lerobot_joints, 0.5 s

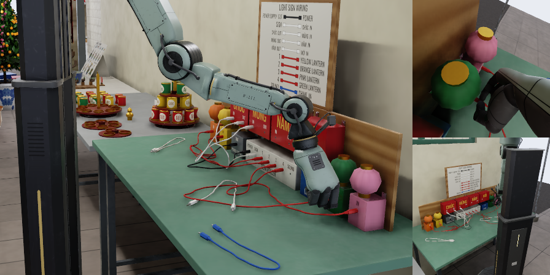R joints 22 23 55 -4 -61 54, 640 -198 37, 7 44 -90, 33 -86 -39, 0, tips 23 43 129, 25 65 131, 9 55 75, -13 52 67. Torso joints 834. Base. Camera 313 -1598 546, 1 97 -23, 100 -1 2
{"j1.pos": 22.3, "j2.pos": 23.4, "j3.pos": 55.1, "j4.pos": -3.6, "j5.pos": -60.9, "j6.pos": 54.4, "grip.pos": 0, "thumb_x.pos": 23.4, "thumb_y.pos": 43.4, "thumb_z.pos": 128.8, "index_x.pos": 24.7, "index_y.pos": 65.5, "index_z.pos": 131.3, "middle_x.pos": 8.5, "middle_y.pos": 54.7, "middle_z.pos": 75.1, "ring_x.pos": -13.4, "ring_y.pos": 51.8, "ring_z.pos": 66.8, "t1.pos": 834.0, "forward.pos": 0.0, "left.pos": 0.0, "turn_left.pos": 0.0}

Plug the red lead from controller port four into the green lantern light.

{"j1.pos": 21.2, "j2.pos": 25.4, "j3.pos": 52.1, "j4.pos": -4.1, "j5.pos": -59.9, "j6.pos": 55.7, "grip.pos": 0, "thumb_x.pos": 25.4, "thumb_y.pos": 54.4, "thumb_z.pos": 123.8, "index_x.pos": 26.8, "index_y.pos": 55.4, "index_z.pos": 125.3, "middle_x.pos": 8.5, "middle_y.pos": 54.2, "middle_z.pos": 75.6, "ring_x.pos": -13.4, "ring_y.pos": 51.9, "ring_z.pos": 66.8, "t1.pos": 834.0, "forward.pos": 0.2, "left.pos": 0.0, "turn_left.pos": 0.0}
